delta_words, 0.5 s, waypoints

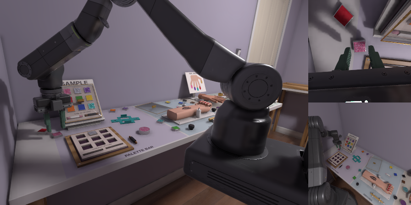R -364 278 584, 0 100 0, 66 0 75, 38. Base. Camera 318, 1 27 96, 100 -5 0

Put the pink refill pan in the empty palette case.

R right 1 down 24 near 1 cw 1 B500500500
